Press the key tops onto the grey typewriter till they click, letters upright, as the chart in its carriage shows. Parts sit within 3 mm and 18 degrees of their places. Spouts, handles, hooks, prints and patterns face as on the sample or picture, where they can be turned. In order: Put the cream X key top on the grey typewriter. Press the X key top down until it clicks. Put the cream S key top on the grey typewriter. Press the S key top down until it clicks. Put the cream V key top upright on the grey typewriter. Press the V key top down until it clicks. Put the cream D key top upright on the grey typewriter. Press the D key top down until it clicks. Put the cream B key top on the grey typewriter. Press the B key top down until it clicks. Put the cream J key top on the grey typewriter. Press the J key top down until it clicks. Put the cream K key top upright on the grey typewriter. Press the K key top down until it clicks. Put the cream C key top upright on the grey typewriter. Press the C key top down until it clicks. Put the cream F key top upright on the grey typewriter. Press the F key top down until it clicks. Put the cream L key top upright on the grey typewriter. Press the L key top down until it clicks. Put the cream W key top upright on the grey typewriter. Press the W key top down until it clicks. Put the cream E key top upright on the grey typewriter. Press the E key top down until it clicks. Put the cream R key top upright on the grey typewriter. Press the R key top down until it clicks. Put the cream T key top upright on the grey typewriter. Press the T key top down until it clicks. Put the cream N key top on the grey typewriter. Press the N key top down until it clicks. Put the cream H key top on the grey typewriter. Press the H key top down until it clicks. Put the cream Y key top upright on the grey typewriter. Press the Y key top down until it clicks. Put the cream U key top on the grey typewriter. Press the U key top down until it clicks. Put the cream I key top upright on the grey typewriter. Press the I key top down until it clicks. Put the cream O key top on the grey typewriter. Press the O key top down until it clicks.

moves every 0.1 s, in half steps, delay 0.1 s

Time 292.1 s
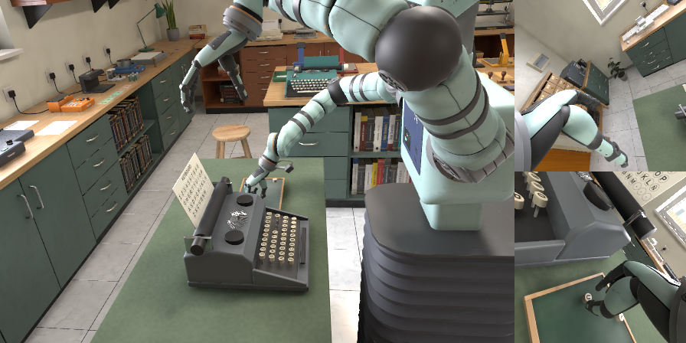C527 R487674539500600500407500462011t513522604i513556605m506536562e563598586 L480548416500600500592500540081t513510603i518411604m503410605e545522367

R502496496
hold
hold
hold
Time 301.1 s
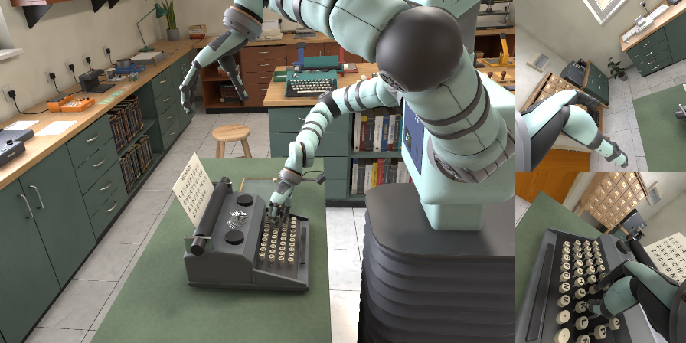C527 R505662492495600495429493430011t513523604i513558606m505536562e554603578 L480548416500600500592500540081t513510603i518411604m503410605e545522367

R507474594501492498500
R506488609504492497500
R499496613504492497500
R487502611504492497500
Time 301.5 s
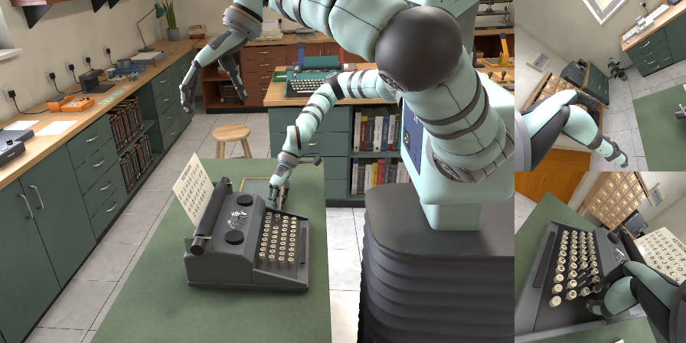C527 R506658513496600497432495427011t513523604i513557606m505536562e564588589 L480548416500600500592500540081t513510603i518411604m503410605e545522367

R463512600504492497500
R442522589503492499500
R430528581503492499500
R426530576504492497500
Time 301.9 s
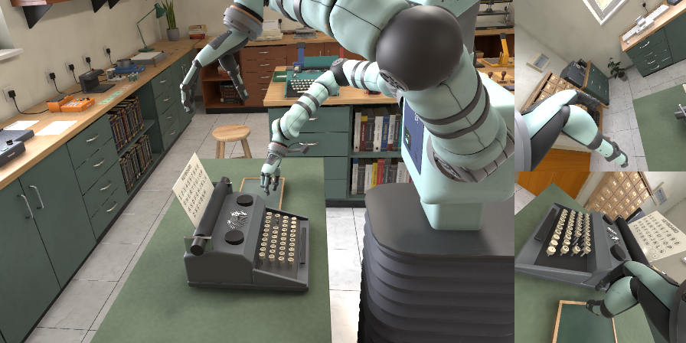C527 R496662535498600498437497423011t513523604i513557606m505536562e564587589 L480548416500600500592500540081t513510603i518411604m503410605e545522367

R425530574504492497500
R430528569503492499500
R440528559
R452524545502496501500
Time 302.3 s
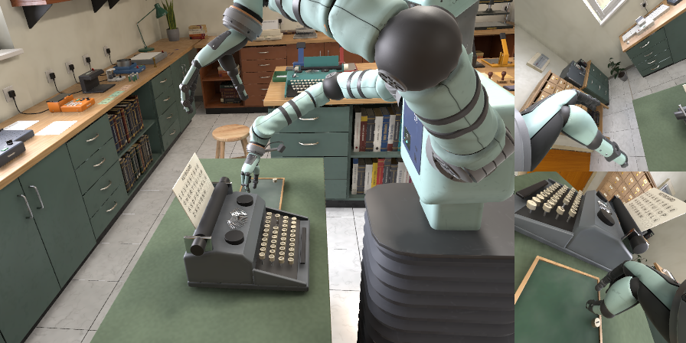C527 R479669552500600499441499419011t513523604i513557606m505536562e556598582 L480548416500600500592500540081t513510603i518411604m503410605e545522367

R470522527504496500500
R487518511
R497510501502498501500
R501502498
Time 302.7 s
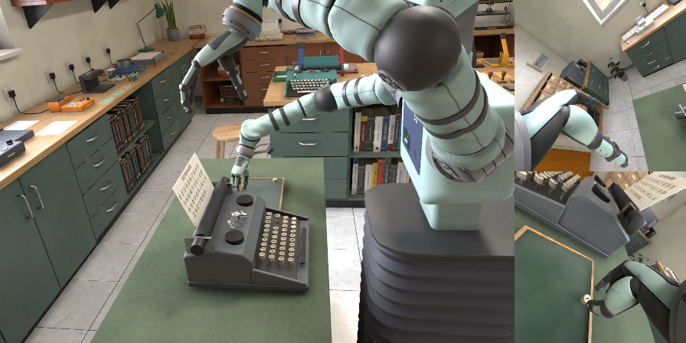C527 R473674558500600500443500418011t513523604i513557606m505536562e552602576 L480548416500600500592500540081t513510603i518411604m503410605e545522367

hold
hold
hold
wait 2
R504496497
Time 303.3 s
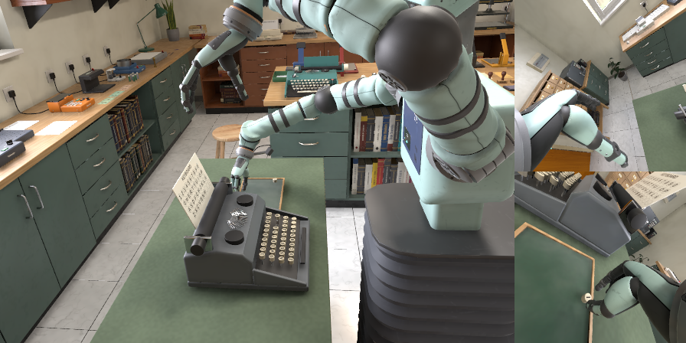C527 R473674557500600500443500418011t513523604i513557606m505536562e552602576 L480548416500600500592500540081t513510603i518411604m503410605e545522367

R504496497
hold
hold
R502506496
R502516496
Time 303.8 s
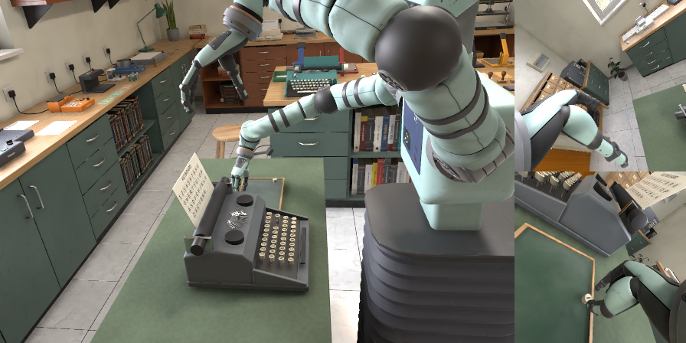C527 R473674557500600500443500418011t513523604i513557606m505536562e552603576 L480548416500600500592500540081t513510603i518411604m503410605e545522367

R503516499
R504512500
R505506503
R507500508
